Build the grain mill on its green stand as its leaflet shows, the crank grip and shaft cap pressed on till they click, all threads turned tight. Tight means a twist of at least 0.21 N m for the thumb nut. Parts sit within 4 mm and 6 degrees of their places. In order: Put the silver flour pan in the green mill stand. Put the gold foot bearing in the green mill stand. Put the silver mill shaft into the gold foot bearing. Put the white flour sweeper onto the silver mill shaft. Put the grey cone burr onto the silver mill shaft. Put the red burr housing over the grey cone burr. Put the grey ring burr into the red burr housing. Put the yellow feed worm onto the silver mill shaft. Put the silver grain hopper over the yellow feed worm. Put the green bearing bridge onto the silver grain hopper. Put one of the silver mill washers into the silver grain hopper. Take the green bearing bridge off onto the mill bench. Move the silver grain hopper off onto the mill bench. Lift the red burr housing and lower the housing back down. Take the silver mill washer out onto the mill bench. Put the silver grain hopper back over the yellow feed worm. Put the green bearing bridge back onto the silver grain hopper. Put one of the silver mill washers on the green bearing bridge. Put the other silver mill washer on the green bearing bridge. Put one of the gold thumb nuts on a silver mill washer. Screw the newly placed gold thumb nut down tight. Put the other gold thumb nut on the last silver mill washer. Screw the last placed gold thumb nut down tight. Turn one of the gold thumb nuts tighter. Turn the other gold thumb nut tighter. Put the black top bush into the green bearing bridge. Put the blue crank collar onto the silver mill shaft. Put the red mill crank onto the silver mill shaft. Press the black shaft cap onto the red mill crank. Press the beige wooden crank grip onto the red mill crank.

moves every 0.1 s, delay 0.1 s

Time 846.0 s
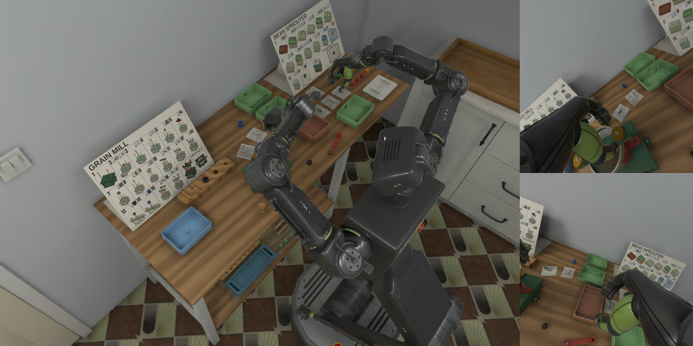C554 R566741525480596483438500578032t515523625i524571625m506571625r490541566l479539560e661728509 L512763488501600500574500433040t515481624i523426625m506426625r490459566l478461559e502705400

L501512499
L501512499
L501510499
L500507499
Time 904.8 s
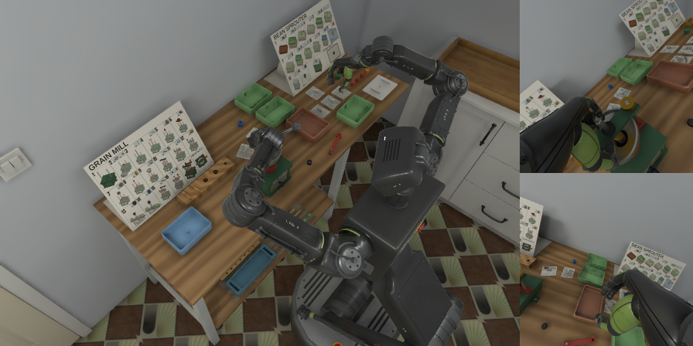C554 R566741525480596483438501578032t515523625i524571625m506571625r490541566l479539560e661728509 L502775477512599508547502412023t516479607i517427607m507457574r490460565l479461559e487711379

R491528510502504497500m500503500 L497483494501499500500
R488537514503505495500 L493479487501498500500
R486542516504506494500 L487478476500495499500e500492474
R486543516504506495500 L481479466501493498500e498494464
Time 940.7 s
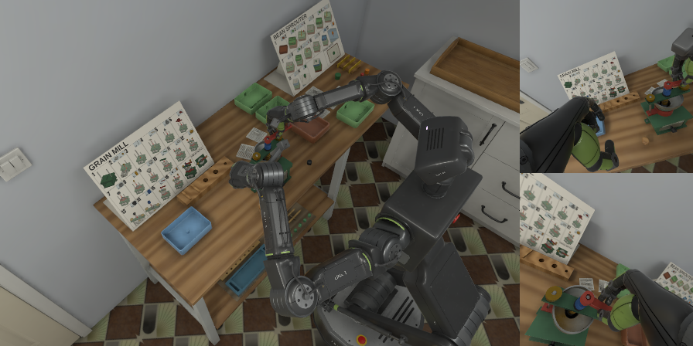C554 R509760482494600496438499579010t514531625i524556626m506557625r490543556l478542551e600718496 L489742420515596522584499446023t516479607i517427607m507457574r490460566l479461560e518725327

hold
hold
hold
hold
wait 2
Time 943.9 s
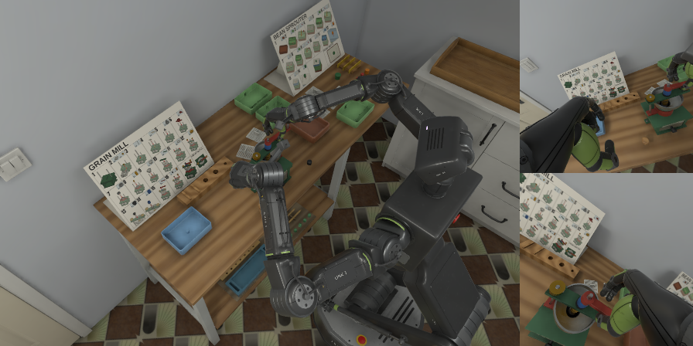C554 R509763483493600495429499570028t515524624i524568625m507567625r490541559l478541554e601720499 L489742420515596522584499446023t516479607i517427607m507457574r490460566l479461560e518725326

Rr500500502l500500502
Rt500501500
Rr500500502
Rr500500502l501500501 Li499500501
Rl501500501 Lt501502504i499497506
Rr500499501 Lt502510513i498487515
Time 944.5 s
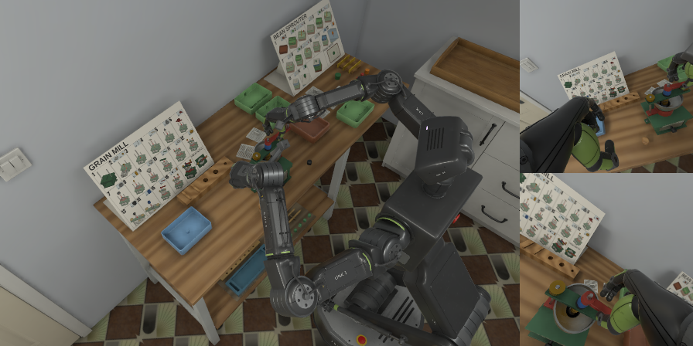C554 R509763483493600495429499570026t515526624i524567625m506567625r490541565l478540558e601720499 L489742420515596522584499446023t516480607i516426608m507457574r490460566l479461560e518725327

Rl500499501 Lt501521516i499476515
Lt499528511i500474508
Lt500521504
Lt498511499i501493499
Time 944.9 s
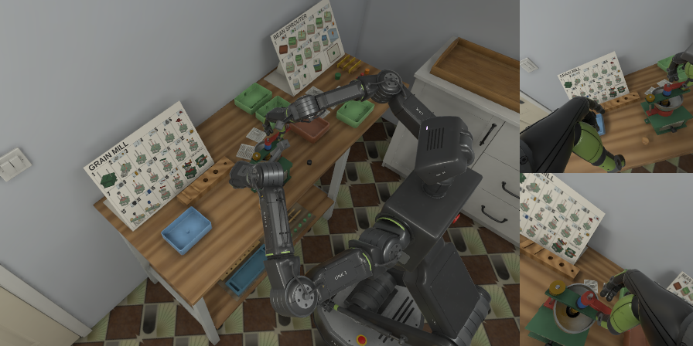C554 R509763483493600495429499570026t515526624i524567625m506567625r490540566l478539559e601720499 L489742420515596522584499446057t517501624i515401624m507457574r490460566l479461560e518725327

Lt498504499
hold
hold
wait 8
R502493500 Lt500496501i500506502
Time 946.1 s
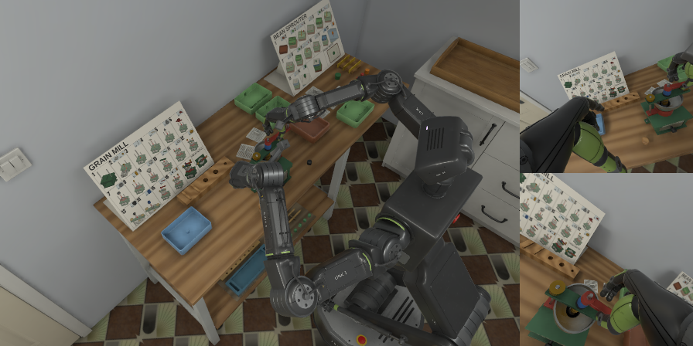C554 R509763483493600495429499570026t515526624i524567625m506567625r490540566l478539560e601720499 L489742420515596522584499446072t515513623i516394623m507457574r490460566l479461560e518725327

R503486501 L503499502t500488502i500518502
R510481505 L510500510499501501500t500487501
R518480510499501500500 L518502521498501502500t500487500i500511500
R530481516498502501500 L525503531498502502500t499490500i499510500
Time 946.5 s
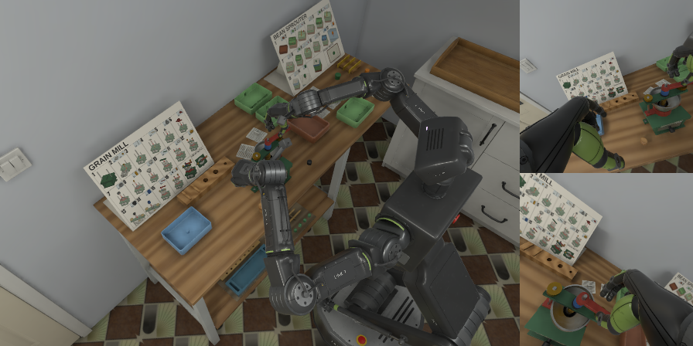C554 R510758484493600495429499570026t515526624i524567625m506567625r490540566l478539560e603718500 L491742421515597521584499445053t515502625i516410626m507457574r490460566l479461560e517724328

R539483521498502502500 L529504538497502502500t499488500i499511500
R544484524498502502500 L532505541497502503500t500487500i500511500e498472532
R545485524498502501500 L533505541497502503500t500490500i500505500e501471535
R546487523498502501500 L532505540497503503500t500499500i500504500e502473539
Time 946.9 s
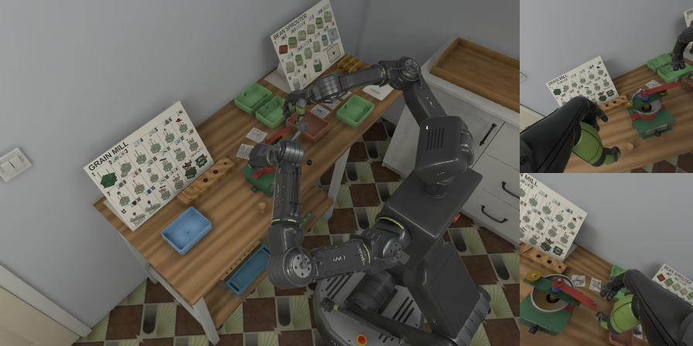C554 R527750494490599493431499572026t515526624i524567625m506567625r490540566l478539560e617715509 L504745439512598516582500443030t515485625i515424626m507457574r490460566l479461560e516714339

R547490523498501501500 L532505541497503502500t501487498i502518496m500500498r500499498l500500498
R547492524498501502500 L532504541497502502500t500497500i500502500m500500501r500500501l501500500
R548494525497502502500 L532506541497502503500t500497500i500501500r500500501
R547494525497502501500 L532505541498502503500t500503500i499492501l500500501e512481548
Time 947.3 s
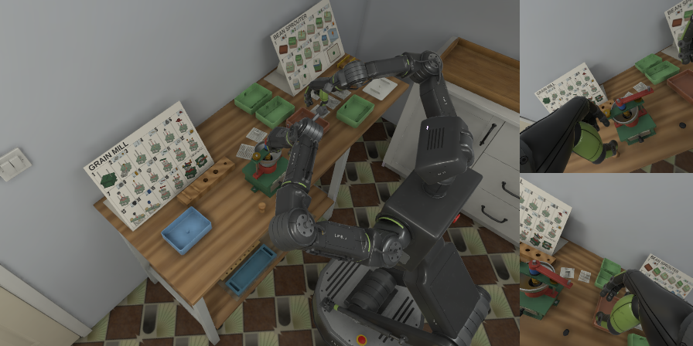C554 R547746504487599490433499574026t515526624i524567625m506567625r490540566l478539560e638716519 L517747457509599510580499440018t515478624i516432625m507457574r490460566l479461559e517703358

R548494525498502501500 L533505541497503503500t500501500e515483549
R547495524498502501500 L532505540497503503500t500501500e517488550
R546495524498502501500 L531506540498502502500e518492549
R546494524498502501500 L531505540498502502500e521495549
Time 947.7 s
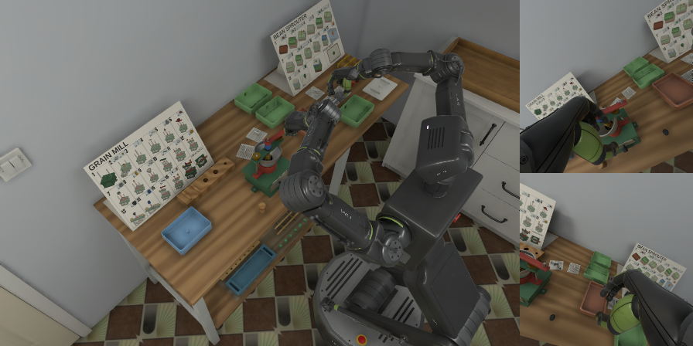C554 R567744516484598487435500576026t515526624i524567625m506567625r490540566l478539560e659722523 L531750475505600505577500436023t515480624i515427625m507457575r490460566l479461560e523696380

R547494523498502502500 L531506539497503503500e523498548
R546495523498502502500 L528511535e522503544
R544494522498502501500 L523517529498502502500
R536495518498501501500 L515528519
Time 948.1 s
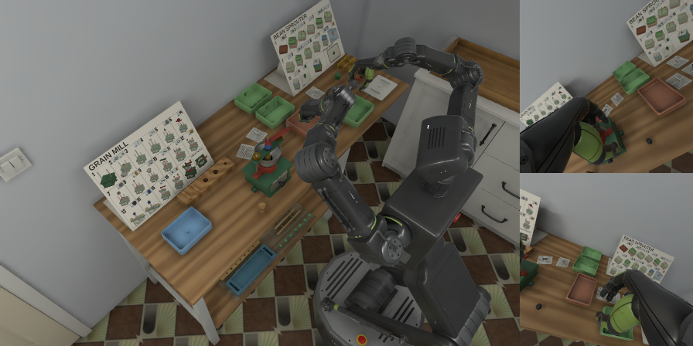C554 R588742527481597485438500578026t515526624i524567625m506567625r490540566l478539560e679729522 L544755492502600501575499434023t515480624i515427625m507457575r490460566l479461560e533695401

R527496513 L507537509
R514497506499501500500 L502545502e499513516
R504498501 L500549500e498514515
L500551499e496519516
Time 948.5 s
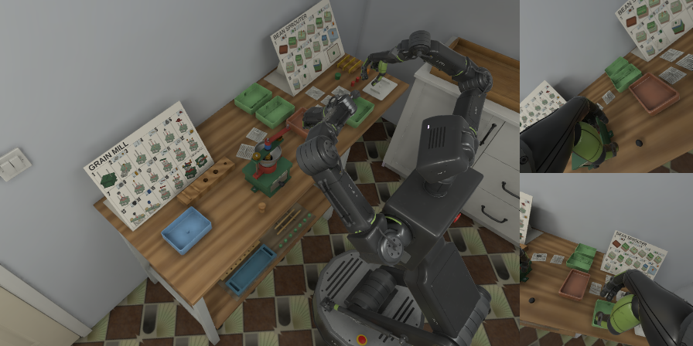C554 R597741532479596483439501579026t515526624i524567625m506567625r490540566l478539560e688734519 L547772496501600500574499433023t515480624i515427625m507457575r490460566l479461560e535701410

L500551499e489530517
L500549499e487534516
L500547498e487537514
L500540498e488536511
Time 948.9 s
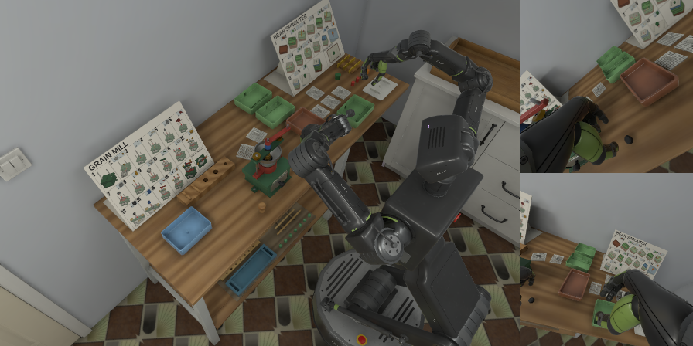C554 R597741532480596483439501579026t515526624i524567625m506567625r490540566l478539560e688734519 L547792496501600500574499433023t515480624i515427625m507457575r490460566l479461560e531712417

L500530499e489533508
L500516499e494521505
Le498508502
hold
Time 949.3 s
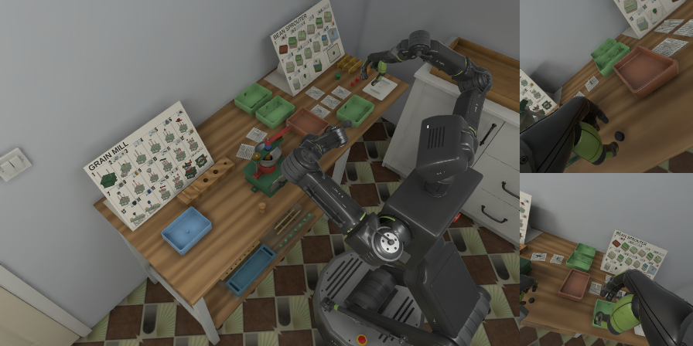C554 R597741532480596483439501579026t515526624i524567625m506567625r490540566l478539560e688734519 L547806496501600500574499433023t515480624i515427625m507457575r490460566l479461560e526725421

hold
R500499498
hold
R499499497 L499499498
L498499498
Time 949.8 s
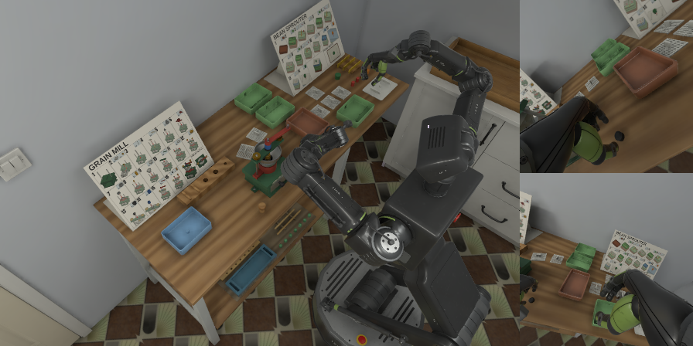C554 R597741532480596483439501579026t515526624i524567625m506567625r490540566l478539560e688734519 L547806496501600500574499433023t515480624i515427625m507457575r490460566l479461560e526726421

R499498497
R499498498
hold
hold
L500506498
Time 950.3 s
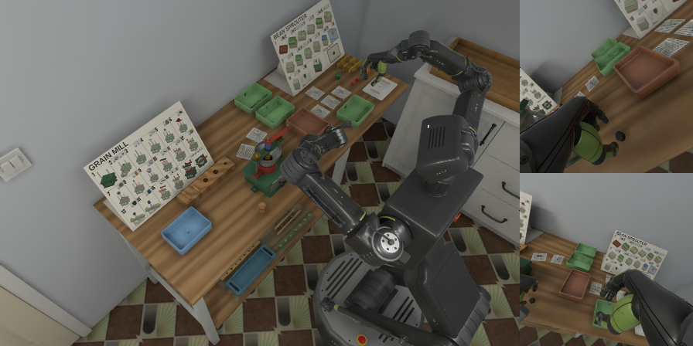C554 R597741532480596483439501579026t515526624i524567625m506567625r490540566l478539560e688734519 L547806496501600500574499433023t515480624i515427625m507457575r490460566l479461560e525726420

L500513498
L501516498
L500516499e499514504
L500514499e497518503
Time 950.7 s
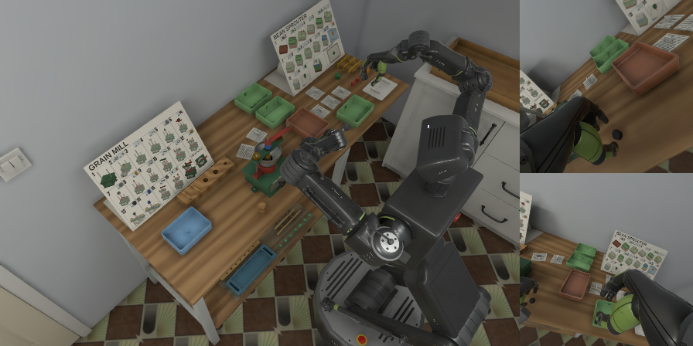C554 R597741532480596483439501579026t515526624i524567625m506567625r490540566l478539560e688734519 L547810496501600500574499433023t515480624i515427625m507457575r490460566l479461560e525729421

L500511499e497516502
L500509498e498513502
L500507498e500507502
L500503499e501503502
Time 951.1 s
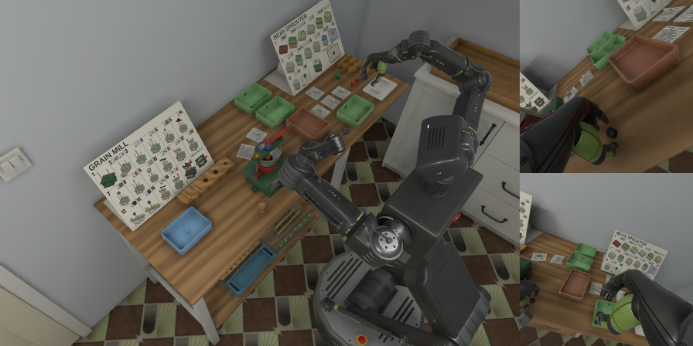C554 R597741532480596483439501579026t515526624i524567625m506567625r490540566l478539560e688734519 L547816496501600500574499433023t515480624i515427625m507457575r490460566l479461560e524735422

hold
hold
hold
Lt500495500i500504500
L500500499
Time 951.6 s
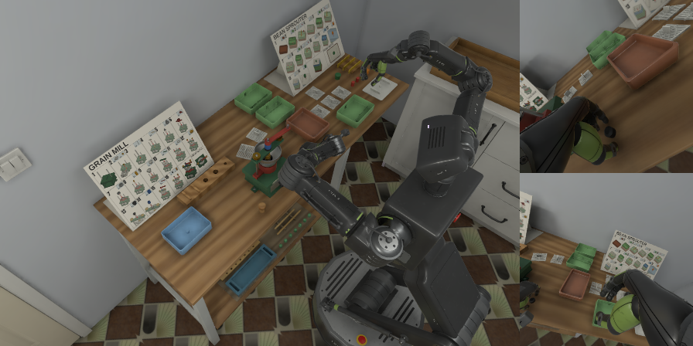C554 R597741532480596483439501579026t515526624i524567625m506567625r490540566l478539560e688734519 L547818496501600500574499433023t515480624i515427625m507457575r490460566l479461560e524736422

Lt500495500i500504500
Lt500496500i500504500
Lt500496500i500504500
Lt500496500i500504500
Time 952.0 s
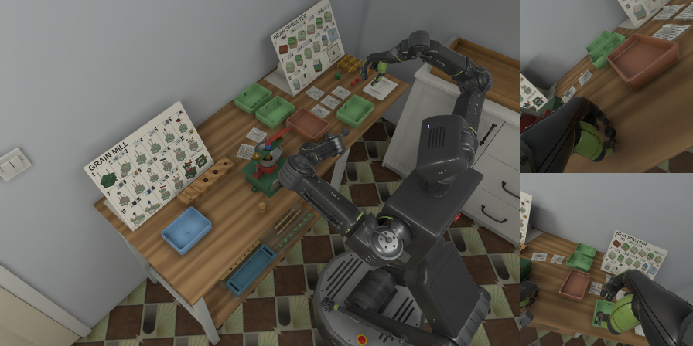C554 R597741532480596483439501579026t515526624i524567625m506567625r490540566l478539560e688734519 L547818496501600500574499433014t515473624i515431625m507457575r490460566l479461560e524736422

Lt500496500i500505500
Lt500496500i500505500
Lt500496500i501505500
Lt500496500i501506500
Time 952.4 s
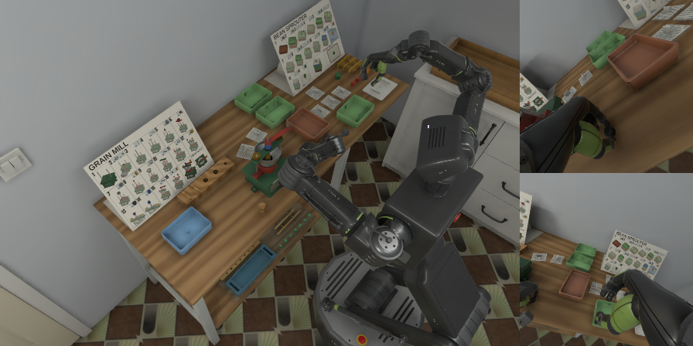C554 R597741532480596483439501579026t515526624i524567625m506567625r490540566l478539560e688734519 L547818496501600500574500433008t515469624i515435626m507457575r490460566l479461560e524736422

Lt500501500i501504500
Lt500494498i501508497m499500499r500500499l500500499
Lt501486495i502515494m500500497r500500497l501500497
Lt502479493i503519493
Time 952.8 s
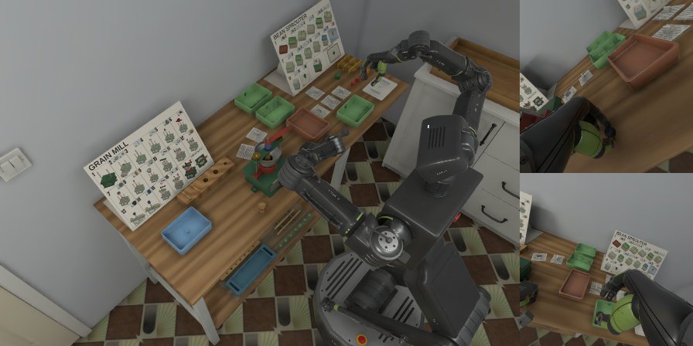C554 R597741532480596483439501579026t515526624i524567625m506567625r490540566l478539560e688734519 L547818496501600500574500433006t515468624i516438625m506457574r490460566l478461559e524736422

Li503517494m500500497r500500497l501499497
Lm500500497r500500497
Lm500500497r500500497l500500498
Lm500500497r500500497l500500498
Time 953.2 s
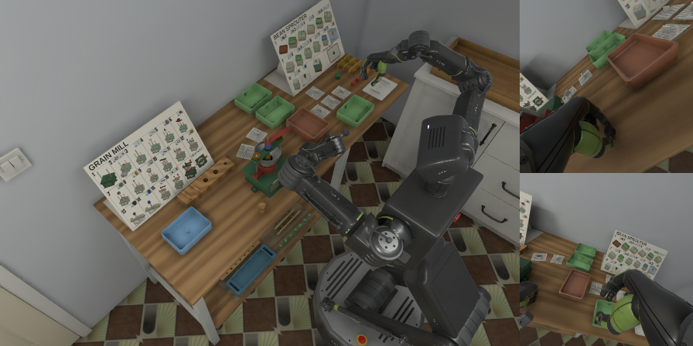C554 R597741532480596483439501579026t515526624i524567625m506567625r490540566l478539560e688734519 L547818496501600500574499433004t515467624i516439625m507456570r490460562l479460556e524736422

hold
Lt503481493m500500497r500499497l500499498
hold
L500496499m500500497l500499498
L500490499m500500497r500499498l500499498
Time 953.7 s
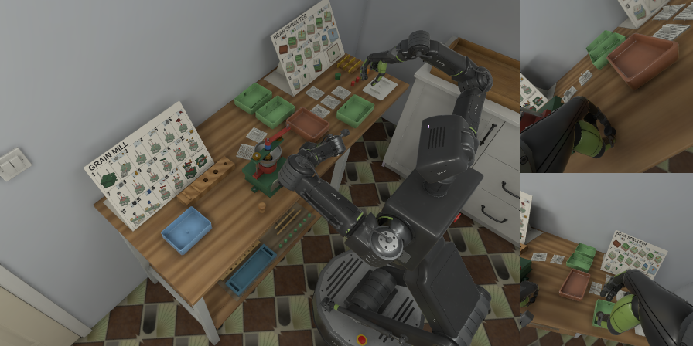C554 R597741532480596483439501579026t515526624i524567625m506567625r490540566l478539560e688734519 L547818496501600500574499433004t515466624i516439625m507456566r490459558l479459553e524736422

L500480498
L500470498
L500460498500500501500i502518493m500499499r499498499
L501452499e503473492
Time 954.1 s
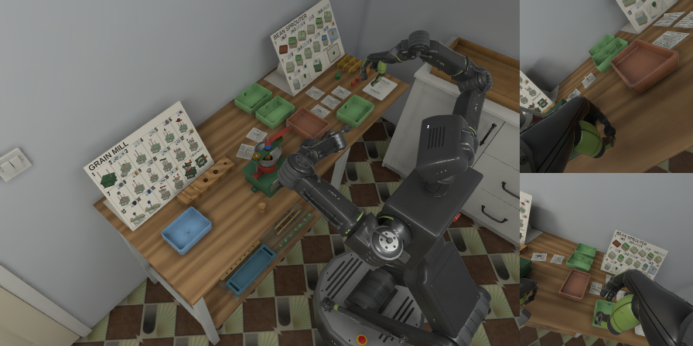C554 R597741532480596483439501579026t515526624i524567625m506567625r490540566l478539560e688734519 L547812496501600500574499433004t515466624i516438625m507456563r490458556l478458551e523732420

L501449499e504471490
L500448498e504473489
L500448498e504476489
L500448498e505477490
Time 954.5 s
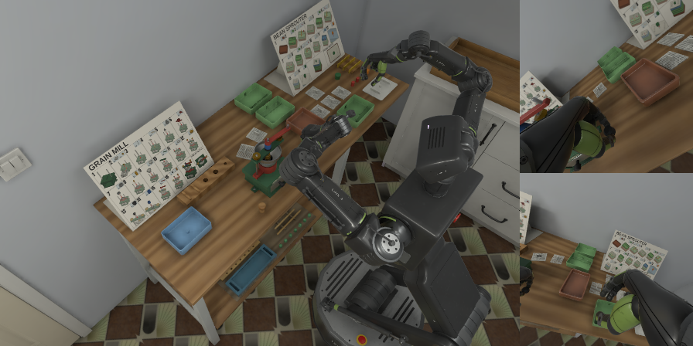C554 R597741532480596483439501579026t515526624i524567625m506567625r490540566l478539560e688734519 L547789496500600500574500433004t515466624i515438625m507455563r490457556l478458551e524720416

L500449499e506479492
L500449499e508479492
L496453497
L489460493
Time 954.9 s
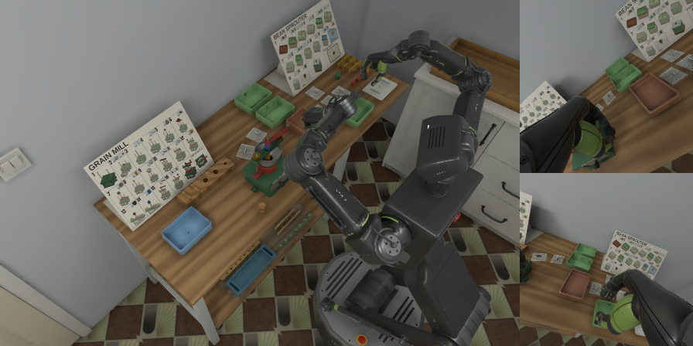C554 R597741532480596483439501579026t515526624i524567625m506567625r490540566l478539560e688734519 L547767496500600500574500433004t515466624i515438625m507455563r490457556l478458551e527710412

L478471489
L466483485
L458492481
L454496479e481505472
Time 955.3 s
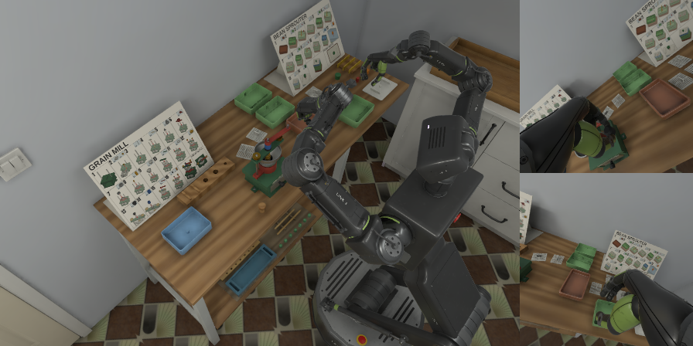C554 R597741532480596483439501579026t515526624i524567625m506567625r490540566l478539560e688734519 L538754492500600500574500433004t515466624i515438625m507455563r490457556l478458551e524707404

L454498479e483506472
L455497480e484508474
L457499481500500500500e486509477
L461501483e488509480
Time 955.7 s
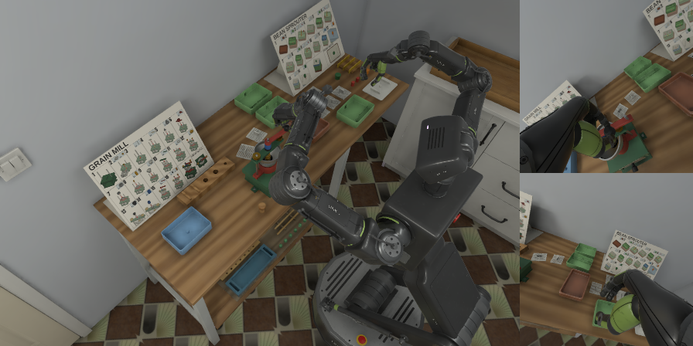C554 R597741532480596483439501579026t515526624i524567625m506567625r490540566l478539560e688734519 L517753484500600500574500433004t515466624i515438625m507455563r490457556l478458551e516710392

L470503486
L481503491
L491503495
hold
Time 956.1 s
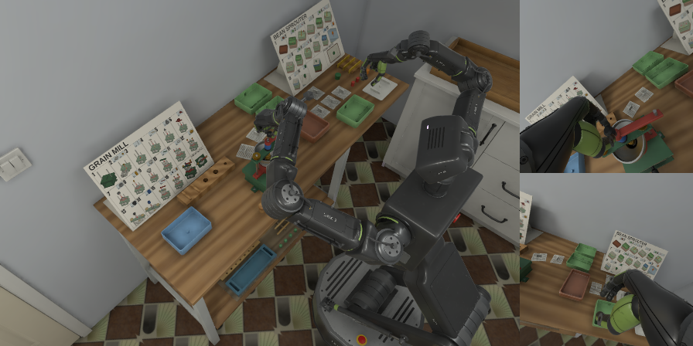C554 R597741532480596483439501579026t515526624i524567625m506567625r490540566l478539560e688734519 L504754478500600500574500433004t515466624i515438625m507455563r490457556l478458551e512714385

hold
hold
hold
L500501498501500501500
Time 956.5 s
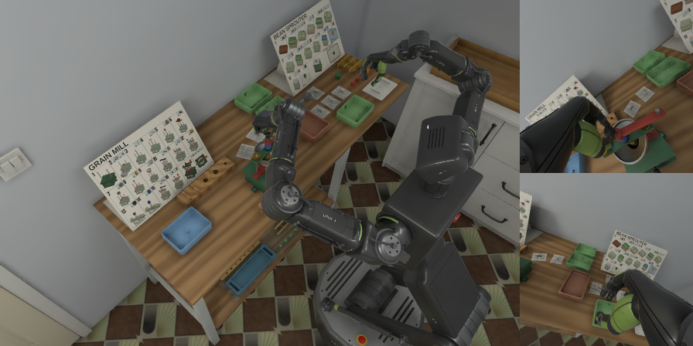C554 R597741532480596483439501579026t515526624i524567625m506567625r490540566l478539560e688734519 L503755478500600500574500433004t515466624i515438625m507455563r490457556l478458551e511714384

L500503498502500501500
L500504497502500502500
L500504497502500502500t504482493
hold
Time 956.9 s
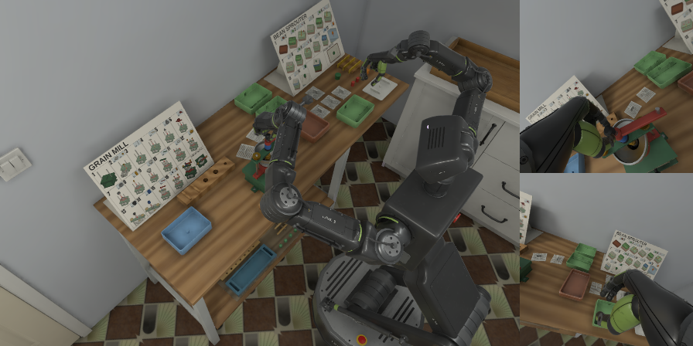C554 R597741532480596483439501579026t515526624i524567625m506567625r490540566l478539560e688734519 L503757478498600502574503433004t515466624i515438625m507455563r490457556l478458551e511715383

hold
L501499499
hold
Lt500482494i503518494
